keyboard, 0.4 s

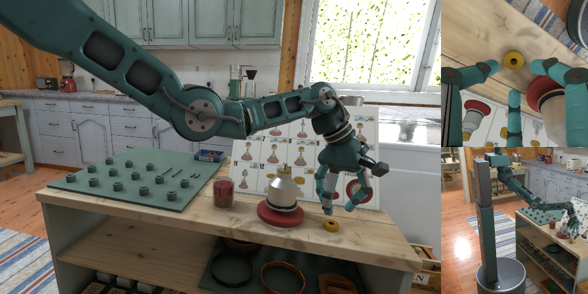R 269 275 501, 0 100 0, -98 0 22, 46, tips 0 -32 152, 27 16 152, -27 16 152. Base. Camera 340, 1 28 96, 100 -3 0

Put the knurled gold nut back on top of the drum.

> f11 x1
